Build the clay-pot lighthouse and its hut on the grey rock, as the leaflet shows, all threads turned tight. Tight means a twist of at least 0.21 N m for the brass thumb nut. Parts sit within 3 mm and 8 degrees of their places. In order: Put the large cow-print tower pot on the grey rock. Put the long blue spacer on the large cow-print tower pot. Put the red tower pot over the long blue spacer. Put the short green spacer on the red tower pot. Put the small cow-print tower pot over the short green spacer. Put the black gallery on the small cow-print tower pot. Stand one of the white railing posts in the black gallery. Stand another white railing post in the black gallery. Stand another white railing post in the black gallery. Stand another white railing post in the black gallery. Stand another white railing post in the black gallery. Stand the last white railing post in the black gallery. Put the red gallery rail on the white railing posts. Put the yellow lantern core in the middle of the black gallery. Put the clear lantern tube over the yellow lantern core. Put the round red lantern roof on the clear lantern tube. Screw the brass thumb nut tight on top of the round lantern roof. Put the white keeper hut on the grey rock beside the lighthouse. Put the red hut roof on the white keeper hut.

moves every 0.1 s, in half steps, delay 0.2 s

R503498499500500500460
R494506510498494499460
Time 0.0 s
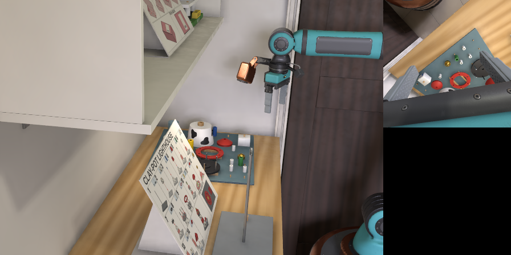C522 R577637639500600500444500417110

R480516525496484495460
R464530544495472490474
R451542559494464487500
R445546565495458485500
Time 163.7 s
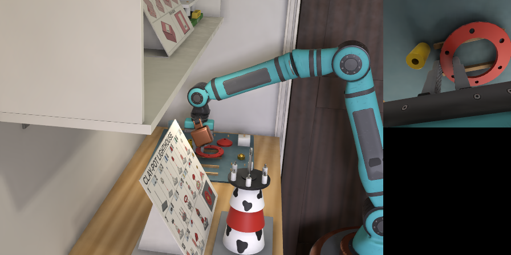C522 R512696672500600500599500488020

R526444434
R537438408
R544434389
R547432379
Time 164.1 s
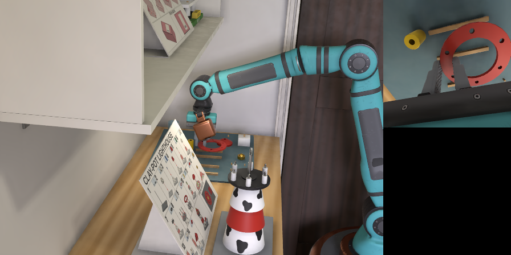C522 R514687665500600500599500488020

R546432376
R547432374
R546434373
R546432373
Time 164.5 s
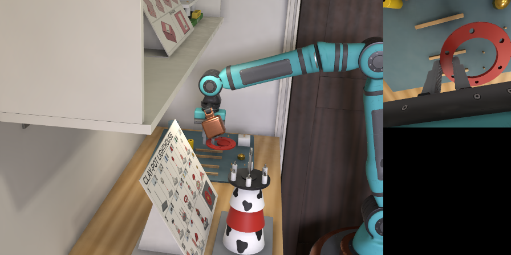C522 R521676646500600500599500488020

R544430372
R541428373
R538426374
R536424374
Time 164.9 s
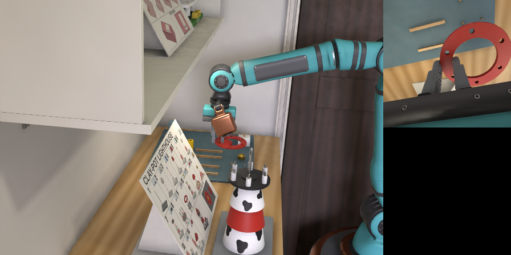C522 R528666626500600500599500488020

R531422374
R528420375
R523416376
R518414378500502500500
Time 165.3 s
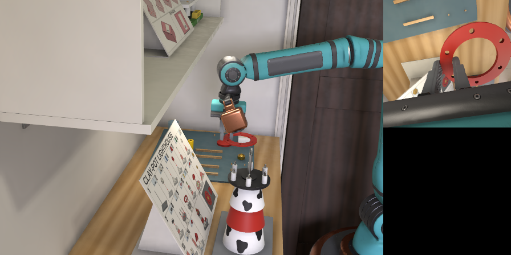C522 R533654606500600500599500488020

R511412376
R504414377
R498414375498502499500
R495418373
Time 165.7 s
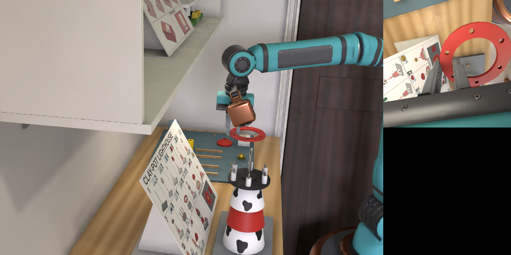C522 R536641586500600501599500487020

R491424371498502499500
R489432367
R486440363499502502500
R486452361
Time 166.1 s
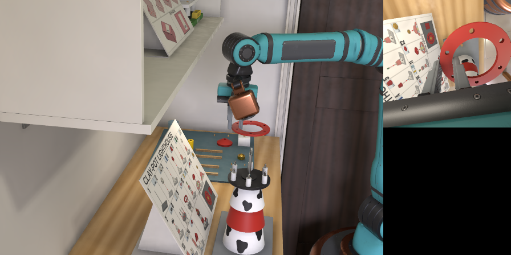C522 R534629566500600500599500486020

R486460356498502499500
R488472360498502499500
R488484369
R491500394
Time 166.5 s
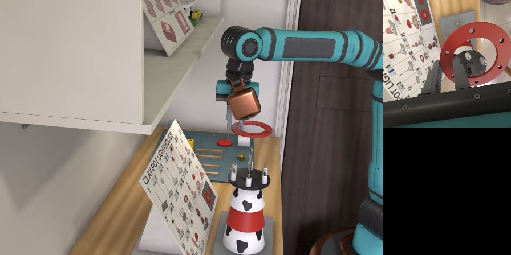C522 R532621544500600500599500485020

R495518427499502502500
R499544460
R501570482
R502582492
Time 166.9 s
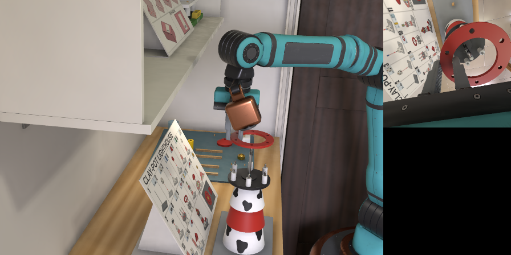C522 R530622527500600500599500484020

R504576498
R504556500
R503530502
hold
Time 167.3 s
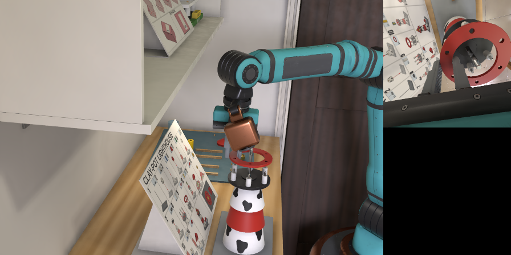C522 R530634526500600500599500484020

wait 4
R502498501
R502502501
R502506501
R503508499
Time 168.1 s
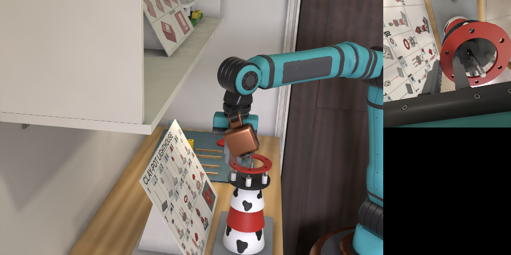C522 R530637526500600500599500484020

R503508499
R504508500
R503508502
R503510502
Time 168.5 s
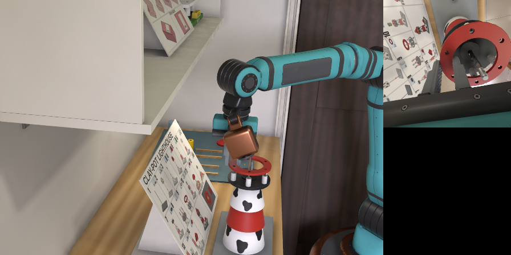C522 R530639526500600500599500484020

R502510501
R503508499
R503504499
hold
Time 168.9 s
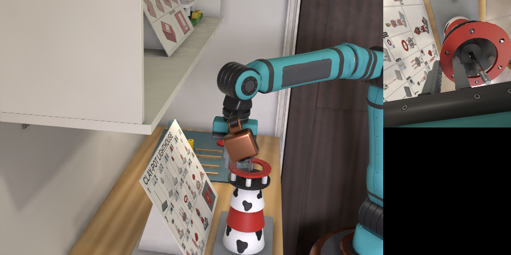C522 R530641526500600500599500484020

hold
hold
R502498501500500500510
hold
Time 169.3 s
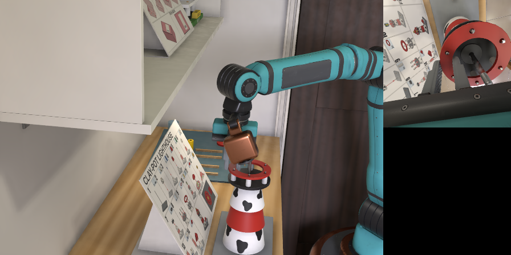C522 R530642526500600500599500484020

hold
hold
R504486500
R504468500
R505458510
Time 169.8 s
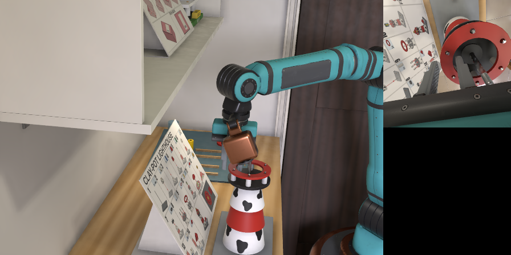C522 R530642526500600500599500484030

R508458526
R512468554
R520478587
R524486615
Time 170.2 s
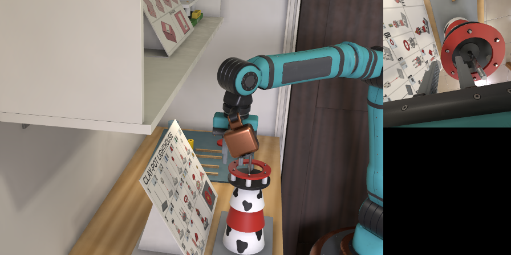C522 R530637527500600500599500484030

R526492635
R524500643
R525508645
R522514646
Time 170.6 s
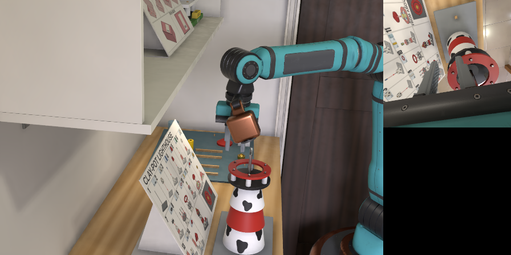C522 R533634543500600500599500484030

R520520645
R514528644502500501524
R508538642
R500546640
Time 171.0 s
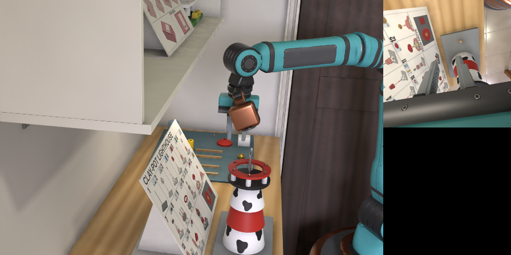C522 R536637566500600499599500484030

R492554638
R485560633
R477564631
R469564629
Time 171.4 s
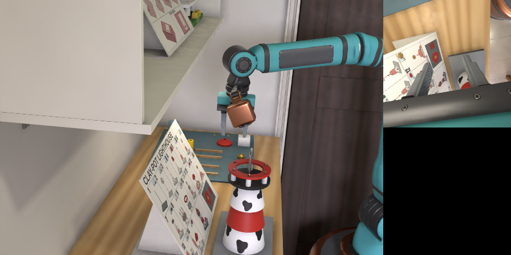C522 R536644588499600499599500484054

R465564628
R460558630
R457556630
R454552631
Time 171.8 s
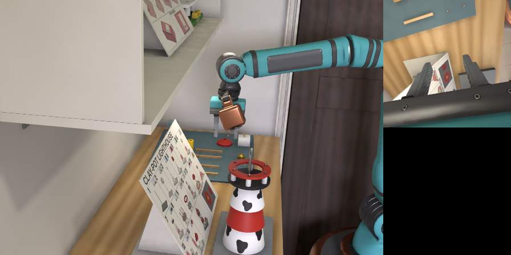C522 R531654609500600499599500484054

R453548633
R453544633
R452540634
R450538633
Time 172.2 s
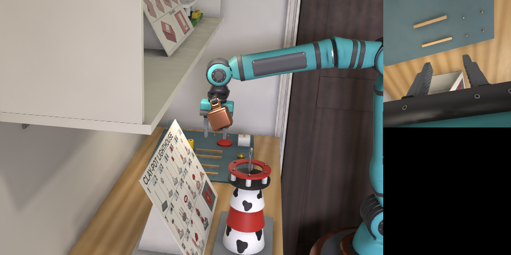C522 R524663630500600499599500484054

R450538633
R452540634
R452540634
R452542630
